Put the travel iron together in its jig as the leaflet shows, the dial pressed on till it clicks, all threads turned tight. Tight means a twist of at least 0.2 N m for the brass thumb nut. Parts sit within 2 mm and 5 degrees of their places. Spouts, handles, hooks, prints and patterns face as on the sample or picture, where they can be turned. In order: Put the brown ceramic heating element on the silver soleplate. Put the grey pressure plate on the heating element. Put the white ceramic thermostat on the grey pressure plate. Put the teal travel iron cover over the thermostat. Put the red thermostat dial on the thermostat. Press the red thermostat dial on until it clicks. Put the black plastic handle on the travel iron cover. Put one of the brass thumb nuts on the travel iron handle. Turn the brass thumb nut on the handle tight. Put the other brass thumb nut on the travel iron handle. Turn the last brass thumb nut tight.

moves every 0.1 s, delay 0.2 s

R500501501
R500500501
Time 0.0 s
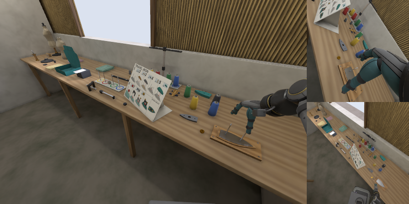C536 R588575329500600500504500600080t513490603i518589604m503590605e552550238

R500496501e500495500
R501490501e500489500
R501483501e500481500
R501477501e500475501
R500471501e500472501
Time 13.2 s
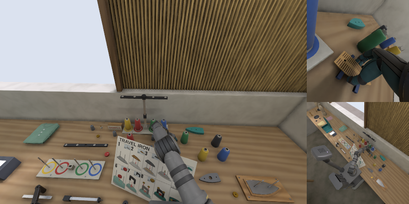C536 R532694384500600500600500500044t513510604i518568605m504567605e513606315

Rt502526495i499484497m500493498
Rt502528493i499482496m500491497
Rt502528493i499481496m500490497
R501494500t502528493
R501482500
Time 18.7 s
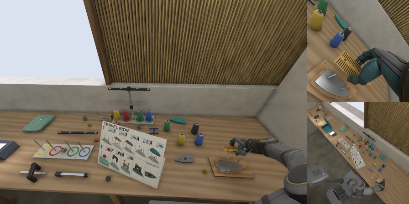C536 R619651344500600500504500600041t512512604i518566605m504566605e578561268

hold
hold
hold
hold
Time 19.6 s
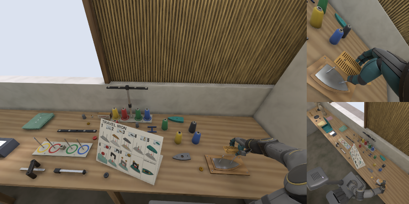C537 R618656341500600500506500600041t512512604i518566605m504566605e578567265

R499533500501502501500
R499530501
R499524501
R499516501
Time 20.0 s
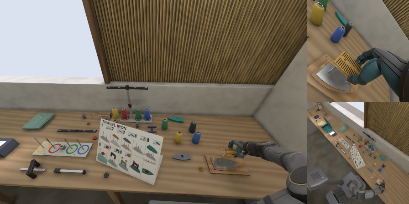C537 R618663341499600500507500600041t512512604i518566605m504566605e582569265

hold
hold
hold
R500501500
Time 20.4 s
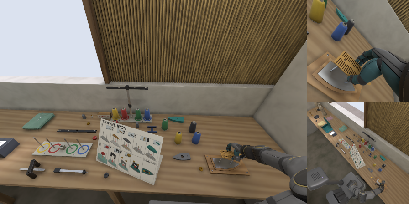C537 R617669341499600501508499600041t512512604i518566605m504566605e586572265

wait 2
R501503501
R501505501
R502507501
R501508501500499500500
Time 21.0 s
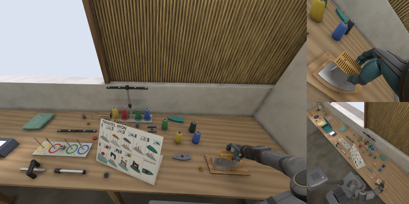C537 R618669341499600501508499600041t512512604i518566605m504566605e586573265

R501508501
R500508501
R500508501
R500507500
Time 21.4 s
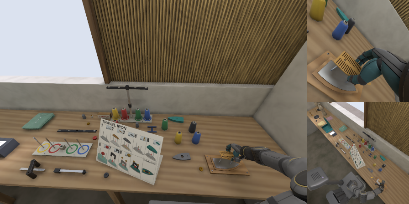C537 R618671342499600501507499600041t512512604i518566605m504566605e587574265

R500506500
hold
hold
hold
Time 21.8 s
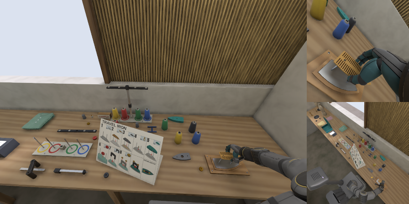C537 R618673342499600501507499600041t512512604i518566605m504566605e589575265

hold
R500502501
R500504501
R500506501
R500507500t504528493
R500508500
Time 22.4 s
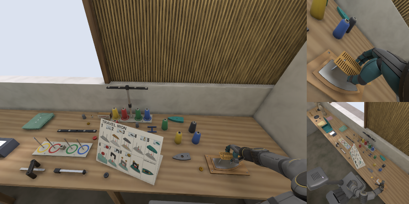C537 R618674342499600501507499600041t512512604i518566605m504566605e589575265

R500508500
R500507501
hold
R500501500
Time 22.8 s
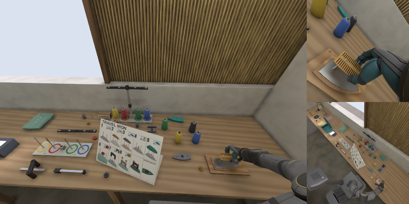C537 R618676342499600501507499600041t514512604i518566605m504566605e590577265

hold
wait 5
R500502501500499500500
R501503501
R501504501
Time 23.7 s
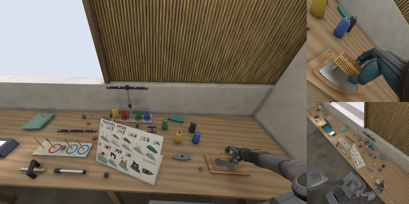C537 R618675342499600501507499600041t514512604i518566605m504565605e590577265

R501505501t501528493
R500505501
R500501501
hold
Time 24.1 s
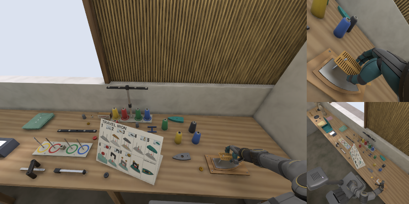C537 R618676342499600501506499600041t514512604i518566605m504565605e591577266

hold
hold
hold
R500501500
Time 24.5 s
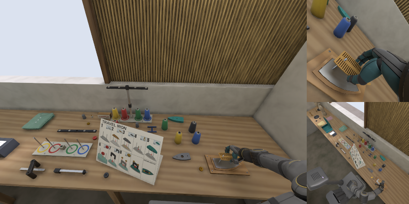C537 R618676342499600501506499600041t513512604i518566605m504565605e590577266

hold
hold
R500502500500500499500
R500503500
R500504500
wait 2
R500502501
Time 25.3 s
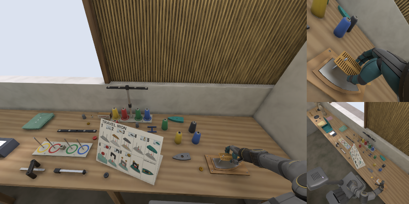C537 R618676342500600501506499600041t513512604i518566605m504565605e591577265

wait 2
R500505500
R500510500
R500517500
R500522500t501528493
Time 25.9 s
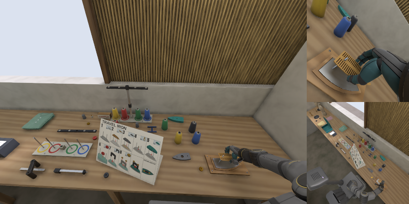C537 R618677342500600501506499600041t513512604i518566605m504565605e591578265

R500526500
R499528500
R499529501
R500528501
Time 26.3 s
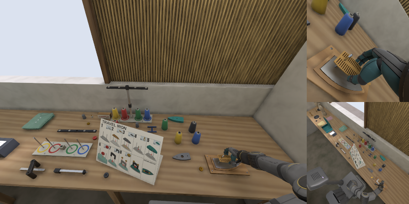C537 R618682342500600501506499600041t513512604i518566605m504566605e594581266

R500525501
R500521501
R499516500
R500512500
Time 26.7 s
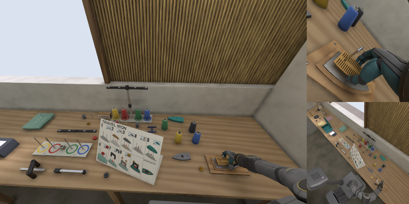C537 R618690342500600501506499600041t512512604i518566605m504566605e598587266

hold
hold
hold
hold
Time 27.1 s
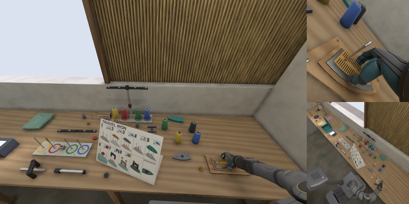C537 R618694342500600501506499600041t512512604i518566605m504566605e600591266

Rt501522496i500486498m500493498
Rt500507499i500495499m500497499
Rt500499500i500501500m500501500
Rt500499500i500501500m500501500
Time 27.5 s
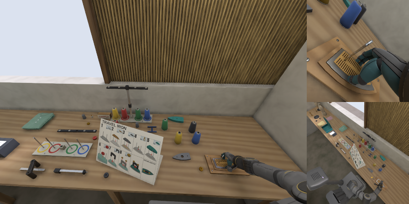C537 R618695342500600501506499600041t512512604i518566605m504566605e600591266

Rt500499500i500502500m500502500
Rt500499500i500502500m500503500
Rt500494500i500506500m500506500
Rt501490500i500510500m500509500
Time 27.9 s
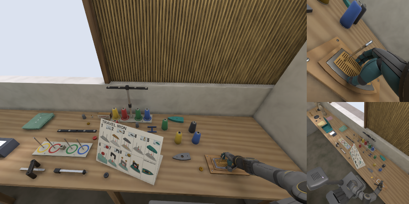C537 R618695342500600501506499600046t512509604i518569605m504568605e600591266

Rt501493500i499507500m500507500
hold
R500499501
R500489501
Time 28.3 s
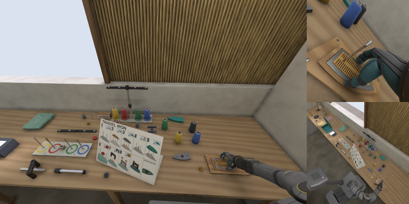C537 R618695342500600501506499600062t513502604i518577605m503576605e600591266

R500476501
R500458500
R498445501
R490435505500499500500
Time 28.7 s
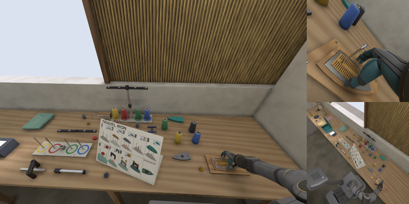C537 R618690342500600501506499600062t513502604i517577605m503576605e599589266

R478435512
R458449521499497500500
R439468527499496500500
R425485530499495500500
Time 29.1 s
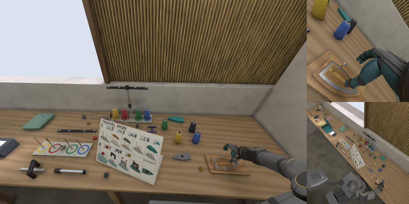C537 R615671344500600501505499600062t513502604i517577605m503576605e589576266

R417495528499495501500
R414499522500494500500
R412502516500494500500
R412507509500494500500
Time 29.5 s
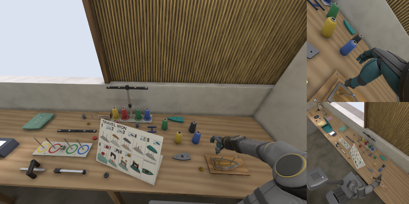C537 R593665352500600500500500600062t513502604i517577605m503576605e578567270

R415515505499494500500
R428534501499495501500
R444552499
R463562498500498501500e538539536
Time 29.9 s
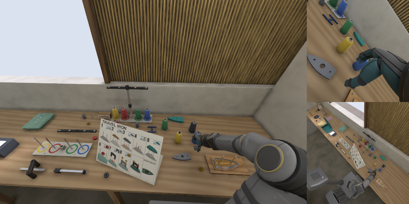C537 R567667356500600500494500600062t513502604i517577605m503577605e569564275

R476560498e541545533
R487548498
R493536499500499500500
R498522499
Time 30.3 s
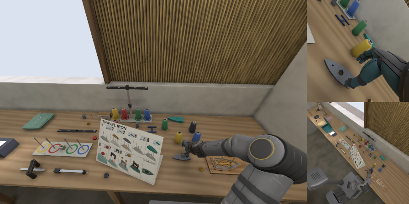C537 R554684355500600500492500600062t513502604i517577605m503577605e577573285

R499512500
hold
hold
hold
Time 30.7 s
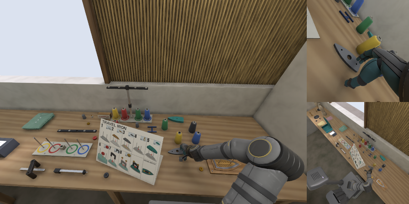C537 R553691355500600500491500600062t513502604i517577605m503577605e582581290

hold
R496502503t500498500i500502500m500503500
R491503507t500492500i500508500m500508500
R484504511t500488499i500511499m500513500
R479505514501499500500i500509499
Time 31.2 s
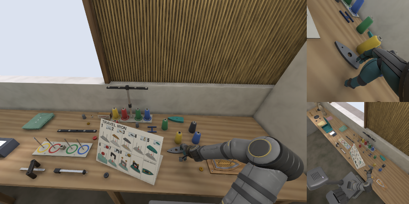C537 R553691355500600500491500600063t513501604i517577605m503577605e582582290

R479507515
R482509515
R489510514
R494510511
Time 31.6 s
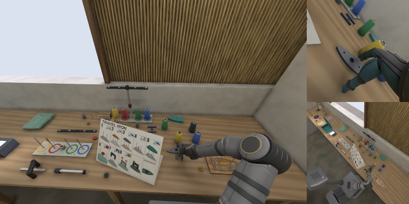C537 R548693358500600500490500600080t513490603i517589604m503589606e580583295

R498507508
hold
hold
hold
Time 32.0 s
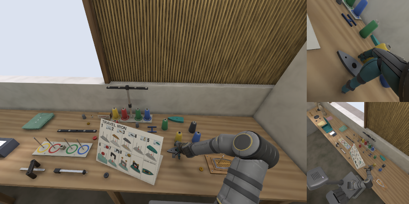C537 R545695362500600500490500600080t513489603i517589604m503590605e578586299

hold
R500502500
R499504501
R499506502
R499507502500500499500
R500508501
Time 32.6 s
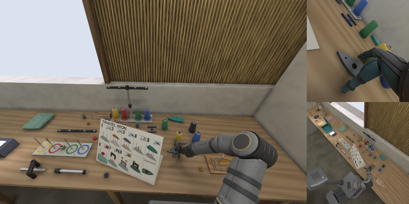C537 R545696363500600500490500600080t513489603i517589604m503590605e578587299

R500508501
R500508500
R501508501
hold
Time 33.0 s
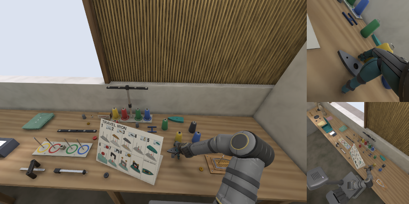C537 R544698363500600500490500599080t513489603i517589604m503590605e578588300

R501505500
R500503500
hold
hold
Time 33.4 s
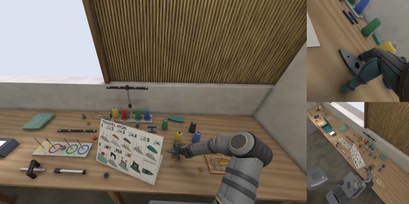C537 R544699363501600500490500600080t513489603i517589604m503590605e578590301

Rt500502501i500498501m500497500
Rt500505501i500495501m500495500
hold
Rt500505501i500495500m500496500
Ri500495500m500495500
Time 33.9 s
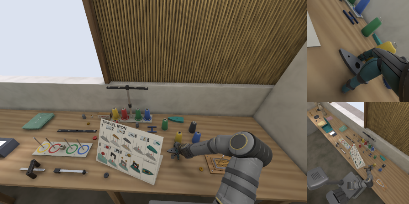C537 R544699363501600500490500600080t513491604i517587605m503587605e578590301

Rt500503500i500497500
Rt500503500i500501500m500495500
Rm500500499
Rt500502499m500501500
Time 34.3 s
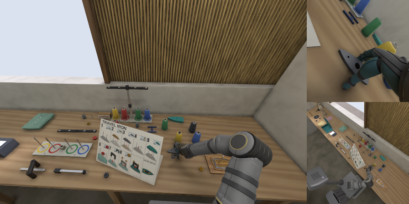C537 R544699363501600500490500600073t513496605i517581605m503582605e578590301

Rt500504500m500501500
Rt500505500
Rt500505500
Rt500504500
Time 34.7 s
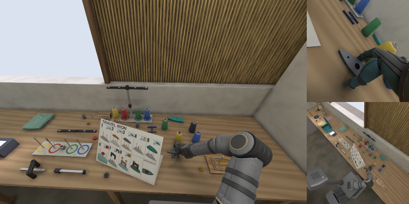C537 R544699363501600500490500600070t513500605i517583605m503583605e578590301

Rt499504500
Rt499505500
hold
Rt500504500
Rt500504500
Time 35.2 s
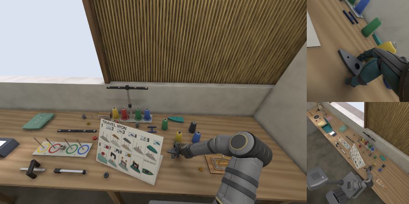C537 R544699363501600500490500600063t512507605i517583605m503583605e578590301

hold
Rt500503500
Rt500503500
Rt500503500
hold
Rt500502500
Rt500502500
Rt500502500
Rt500502500
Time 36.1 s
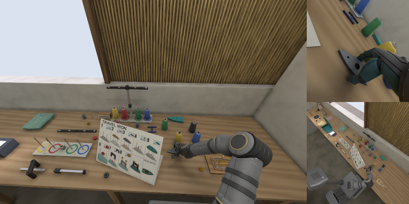C537 R544699363501600500490500600056t513514605i517583605m503583605e578590301

Rt500502500
Rt500502500
Rt500502500
Rt500502500
Rt500502500
Rt500502500
hold
Rt500502500
Rt500502500
Rt500502500
Rt500502500
Rt499502500
Rt499502500
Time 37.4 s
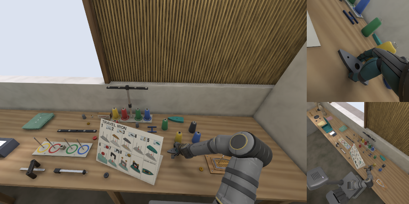C537 R544699363501600500490500600049t513521605i517583605m503583605e578590301

Rt500502500
Rt500503500
hold
Rt500503500
Rt500502499i500496501m500498500
Rt501513495i500488501m500494500
Rt503525489i500479501m500489500
Rt504532483i500475499m500486499
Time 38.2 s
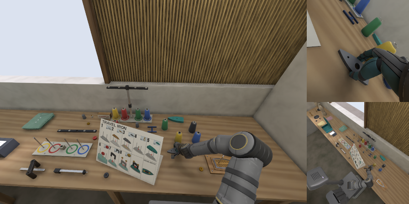C537 R544699363501600500490500600045t513524605i517581606m503582605e578590301

Rt504531484
Ri499475499m500486499
hold
hold
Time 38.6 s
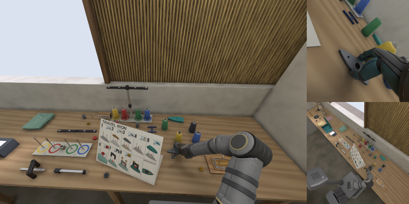C537 R544700363501600501490500600040t513527603i518579606m503581605e579590301

R500497499t503530485
R501493499e501493494
R501487498e499487491
R501482497e496482489
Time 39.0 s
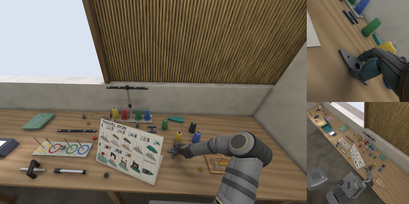C537 R544699363501600500490500600040t513527604i517578606m503581605e579590301

R500481496
R500481496
R500487497
hold
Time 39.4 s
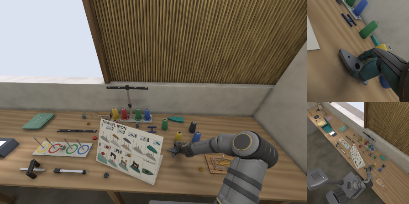C537 R544694362501600500490500600040t513527604i518578606m503580605e578586299

hold
hold
hold
R501487500
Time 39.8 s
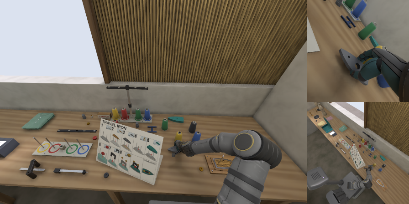C537 R544691362501600500490500600040t513527604i518578606m503580605e577583297

R501473500
R500454500
R500442500
R500438500
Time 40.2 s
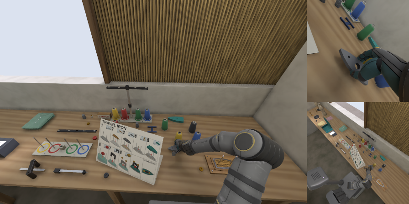C537 R545687362501600500490500600040t513527604i517578606m503580605e575580295

R501440500500500500500
R501442500
R504437501501502500500
R509427501501507501500
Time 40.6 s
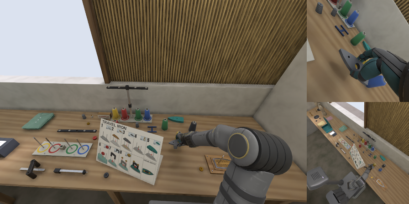C537 R545670361501600499490501599040t513527604i518578606m503580605e560566286

R520427498501515501500
R534439495500526500500
R549458494500536499500
R559477494500543499500t502530486i499476499m501486499
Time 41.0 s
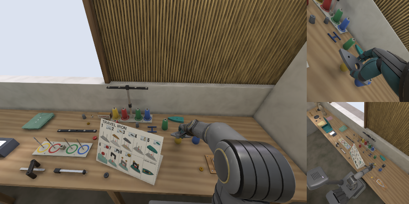C537 R547648361500600500497500600040t513527604i517578606m503580605e544558273

R565489494500547498500
R567496492500549498500
R566499489500550498500
R564500485500550498500
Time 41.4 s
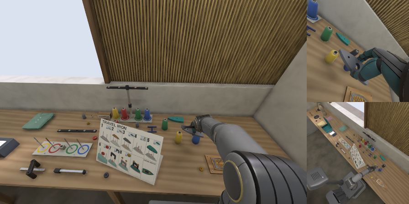C537 R564640359500600499539501592040t512526604i517578606m503580605e544557266

R561501483500550498500
R557501480500550497500
R554501478500550497500e500506522
R551501476499549498500
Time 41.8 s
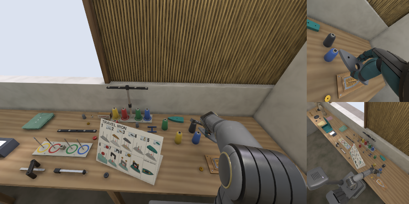C537 R583640354500600499580501560040t512526604i517578606m504580605e544557269

R547501476499549498500
R542502477499549499500
R537501478499549499500
R533501479499549499500
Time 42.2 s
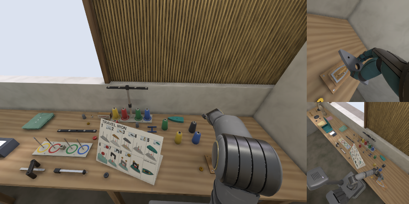C537 R598640347500600498599500511040t512526604i517578606m504580605e543559276

R529501481499549499500
R525501484499549499500
R521501489499548500500
R519500493499548500500
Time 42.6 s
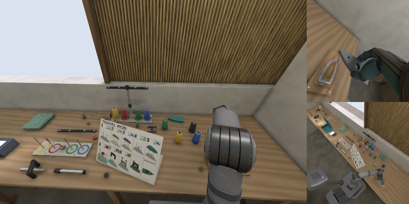C537 R608640340500600497592499460040t512526604i517578606m504580605e544564287

R517500499499548500500t505530485
R515501504499549500500
R514502508499549501500
R513504510500548501500
